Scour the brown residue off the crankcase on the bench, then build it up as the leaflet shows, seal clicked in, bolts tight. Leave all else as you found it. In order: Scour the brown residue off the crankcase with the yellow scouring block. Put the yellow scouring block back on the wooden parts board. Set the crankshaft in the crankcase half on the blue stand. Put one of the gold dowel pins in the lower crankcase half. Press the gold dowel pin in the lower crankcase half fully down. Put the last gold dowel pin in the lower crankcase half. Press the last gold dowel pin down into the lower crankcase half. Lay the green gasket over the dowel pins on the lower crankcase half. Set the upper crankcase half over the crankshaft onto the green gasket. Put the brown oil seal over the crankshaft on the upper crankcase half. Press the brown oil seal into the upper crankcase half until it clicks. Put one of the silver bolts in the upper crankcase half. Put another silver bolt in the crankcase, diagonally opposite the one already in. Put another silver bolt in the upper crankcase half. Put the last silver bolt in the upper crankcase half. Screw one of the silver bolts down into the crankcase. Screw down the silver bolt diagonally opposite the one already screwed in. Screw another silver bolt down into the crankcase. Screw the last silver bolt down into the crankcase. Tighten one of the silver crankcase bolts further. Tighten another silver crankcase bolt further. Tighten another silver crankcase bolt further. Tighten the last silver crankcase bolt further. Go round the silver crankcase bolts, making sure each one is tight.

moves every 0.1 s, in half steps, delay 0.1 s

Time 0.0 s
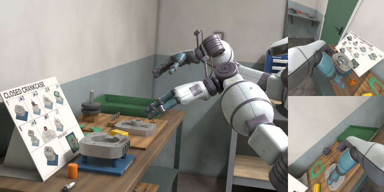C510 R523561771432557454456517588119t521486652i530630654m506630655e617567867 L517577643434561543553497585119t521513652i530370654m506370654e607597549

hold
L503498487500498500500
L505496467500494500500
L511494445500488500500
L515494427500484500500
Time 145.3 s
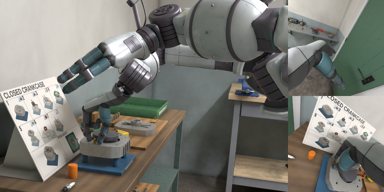C510 R463602625496600502410495543008t522537654i524576655m509555592e508535725 L463535510422561513514497599119t521514652i530370654m506370654e599505461

R500482500t499503499
R502478503
R504474507
R505470509
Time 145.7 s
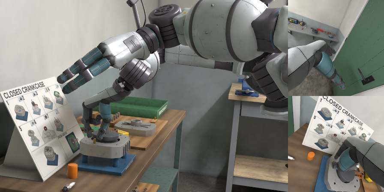C510 R463598625496600502410495543005t521540653i524576655m509555593e508533725 L463535510422561513514497599119t521514652i530370654m506370654e599505461

R505470509e505478509
R504474507
hold
R500498500
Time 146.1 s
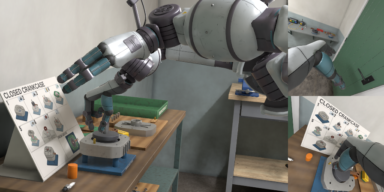C510 R464592627496600502410495543005t521540653i524576655m509555593e510529727 L463535510422561513514497599119t521514652i530370654m506370654e599504461

hold
hold
R498512497t500501500i500499500
R498522492t500504500i500496500
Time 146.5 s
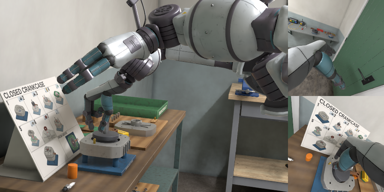C510 R464593627496600502410495543005t521540653i524576655m509555593e510529727 L463535510422561513514497599119t521514652i530370654m506370654e599504461

R497528490
R495524491t500504500i501495500
R497516495t500504500i501495500
Rt500504500i501495500
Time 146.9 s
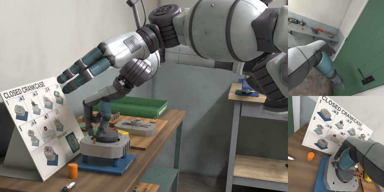C510 R463598625496600502410495543000t521544653i524571655m509555593e509532725 L463535510422561513514497599119t521514652i530370654m506370654e599504461

Rt500504500i500495500
Rt500504500i500496500
Rt500504500i500497500
R500504500t500504499i501495499
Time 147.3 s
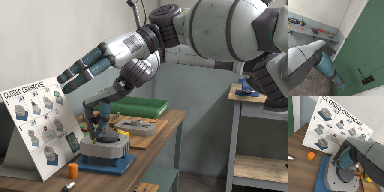C510 R463598625496600502410495543000t522548653i525567655m509555593e509533725 L463535510422561513514497599119t521514652i530370654m506370654e599504461

R500508500t501515495i503484494m500499497
R500512500t502517494i504481493m500499496
R500512500t501510497i502490497
R500512500t500504499i499496499m500500496e499500498
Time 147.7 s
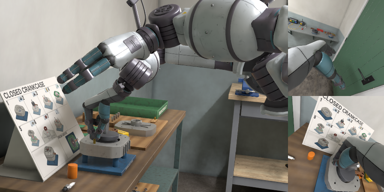C510 R463599625496600502410495543000t522550653i527564655m509554590e509534725 L463535510422561513514497599119t521514652i530370654m506370654e599504461

R500514500t500505498i498495498m500500496
R500518500i500493498
R500520500t503508498m500500499
R501524502m500500502
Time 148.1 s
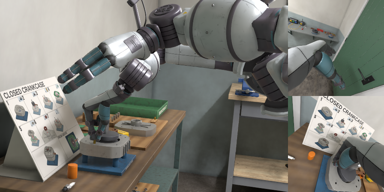C510 R463600625495600502410495543000t519550653i526562654m509554585e508534725 L463535510422561513514497599119t521514652i530370654m506370654e599505461

R501526502
R500530504
R498528508m500500501
R499526510t503509498i500494498
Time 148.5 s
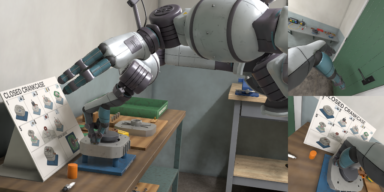C510 R463602624495600502410495542000t519550653i526561654m509554587e508535724 L463535509422561513514497599119t521514652i530370654m506370654e599505461

R499532510
R499536510t503510497i501492497m500500499
Rt504512497i502490496
R495504503500500500500i502488496
